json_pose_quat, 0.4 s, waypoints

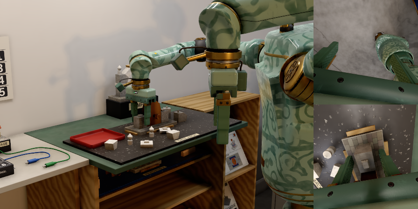R 559 -252 50, 0 0 -100, 77 -63 0, 54. L 320 440 229, 0 0 -100, 0 -100 0, 110. Base. Camera 378 1256 468, 8 -97 -23, -100 -8 0
{"right": {"position": [0.559, -0.252, 0.050], "rotation": [0.001, 0.904, 0.428, 0.000], "gripper": 0.054}, "left": {"position": [0.320, 0.440, 0.229], "rotation": [0.000, -1.000, 0.000, 0.001], "gripper": 0.110}, "base": [0.000, 0.000, 0.000]}

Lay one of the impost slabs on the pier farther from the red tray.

{"right": {"position": [0.549, -0.251, 0.122], "rotation": [0.001, 0.919, 0.395, 0.002]}}
